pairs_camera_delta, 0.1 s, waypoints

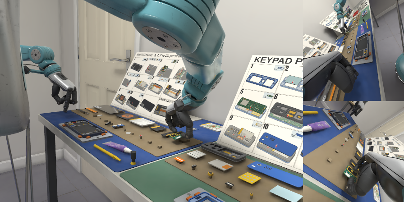R 85 104 712, 13 94 32, -52 -21 83, 16, tips 17 25 107, 17 67 108, 6 43 68. L -322 30 898, -4 98 19, -96 -9 25, 0, tips 21 -45 80, 17 -48 125, 6 -44 74. Base. Camera 252, 4 -98 -19

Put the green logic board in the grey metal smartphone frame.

R: position x=-30 y=-23 z=+9 rotation rx=-0.6 ry=-0.2 rz=-0.2 grip=-2 thumb thumb_x=+0 thumb_y=+1 thumb_z=-1 index index_x=+0 index_y=-3 index_z=-1 middle middle_x=+0 middle_y=+0 middle_z=+0 | L: position x=-6 y=-2 z=+8 rotation rx=-0.3 ry=+0.4 rz=+0.0 thumb thumb_x=+0 thumb_y=+0 thumb_z=+0 index index_x=+0 index_y=+0 index_z=+0 middle middle_x=+0 middle_y=+0 middle_z=+0 | base forward=+0 left=+0 turn_left=+0.0
